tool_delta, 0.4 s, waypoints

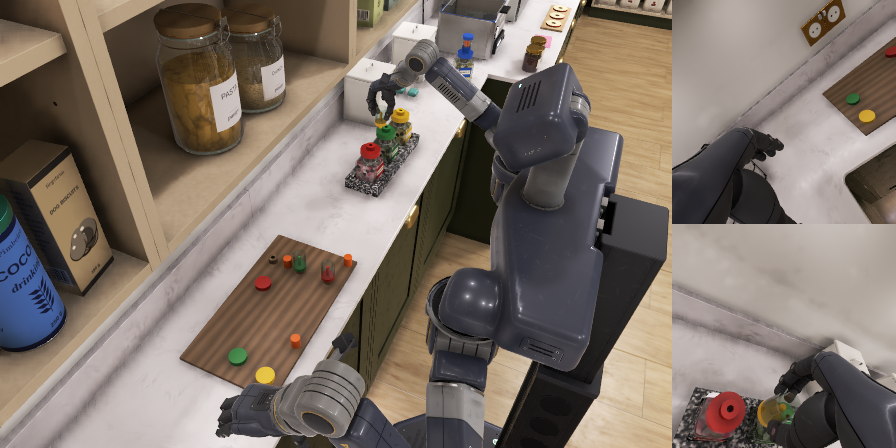R 129 817 1341, 0 100 0, -66 0 75, 27, tips 15 27 124, 24 68 125, 6 69 125, -10 43 56, -22 42 51. L -102 787 387, 0 100 0, 90 0 -44, 96, tips 15 12 123, 21 -106 124, 4 -106 125, -13 -107 122, -28 -104 102. Base. Camera 1047, 0 68 73, 100 0 0

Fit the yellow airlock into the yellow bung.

R350568502499500510485t501514496i499494499m501492497r500500500l500500500 L500500500500500500500
